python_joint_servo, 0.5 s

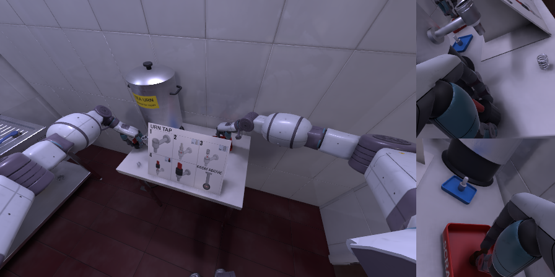R joints 71 49 -80 91 73 -33 -5, 732 -174 50, 7 7 -100, 70 71 10, 0, tips 22 43 153, 24 72 155, 9 55 82. L joints 73 39 -66 46 108 -79 -97, 773 376 37, 0 1 -100, 6 100 1, 32, tips 21 -31 153, 34 -84 154, 9 -84 154. Torso joints 543. Base. Camera 141 -10 721, 67 -8 -74, -12 -99 0
right.servo_j([1.231, 0.859, -1.397, 1.587, 1.266, -0.580, -0.090])
right.gripper.move(0.000)
right.move_thumb(0.022, 0.043, 0.153)
right.move_index(0.024, 0.072, 0.155)
right.move_middle(0.009, 0.055, 0.082)
left.servo_j([1.270, 0.679, -1.157, 0.797, 1.889, -1.381, -1.698])
left.gripper.move(0.032)
left.move_thumb(0.021, -0.031, 0.153)
left.move_index(0.034, -0.084, 0.154)
left.move_middle(0.009, -0.084, 0.154)
torso.move(0.543)
base.move(0.000, 0.000, 0.000)

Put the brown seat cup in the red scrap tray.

right.gripper.move(0.016)
right.move_thumb(0.021, 0.034, 0.153)
right.move_index(0.023, 0.083, 0.155)
right.move_middle(0.009, 0.057, 0.087)
left.gripper.move(0.017)
left.move_thumb(0.023, -0.052, 0.148)
left.move_index(0.032, -0.072, 0.151)
left.move_middle(0.008, -0.074, 0.151)
